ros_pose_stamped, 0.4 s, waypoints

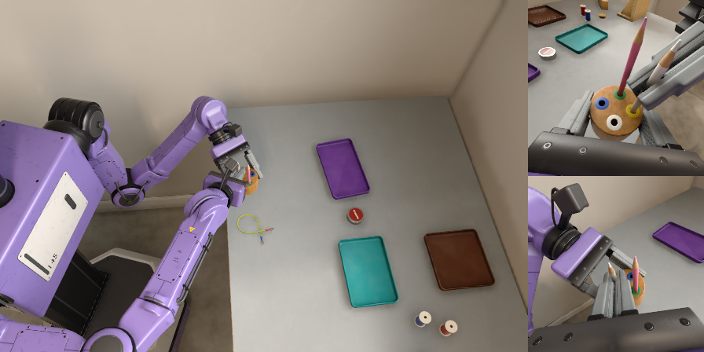R 443 286 182, 9 84 -54, 99 -10 1, 6. L 461 298 125, 64 -57 -52, -67 -75 -1, 64. Camera 640 -272 1178, -11 49 -86, 97 24 1
right_pose: {position: {x: 0.4433, y: 0.2865, z: 0.1820}, orientation: {x: -0.649, y: -0.589, z: -0.359, w: 0.321}}
right_gripper: {position: 0.0056}
left_pose: {position: {x: 0.4615, y: 0.2976, z: 0.1247}, orientation: {x: 0.813, y: -0.312, z: 0.460, w: 0.173}}
left_gripper: {position: 0.0643}

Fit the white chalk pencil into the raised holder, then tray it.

right_pose: {position: {x: 0.4436, y: 0.2868, z: 0.2118}, orientation: {x: -0.649, y: -0.589, z: -0.359, w: 0.321}}
right_gripper: {position: 0.0001}
left_pose: {position: {x: 0.4614, y: 0.2976, z: 0.1250}, orientation: {x: 0.813, y: -0.312, z: 0.460, w: 0.173}}
left_gripper: {position: 0.0542}
